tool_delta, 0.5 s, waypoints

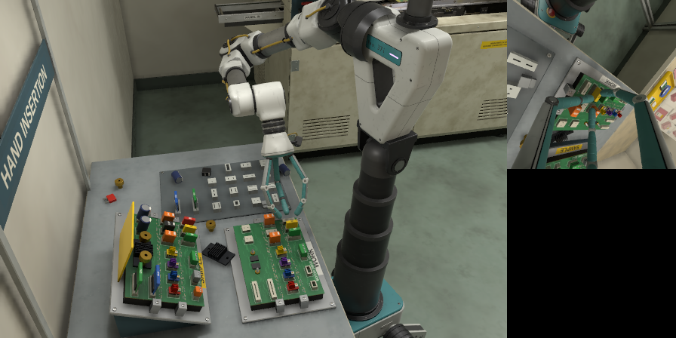R 79 822 881, 15 84 -52, 21 -54 -81, 24, tips 0 -1 197, 21 15 201, -24 15 200. Base. Camera 892, 0 61 79, 100 1 0

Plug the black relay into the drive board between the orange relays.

R414351409537496521512t500518491i503500499m499499500 B500500500
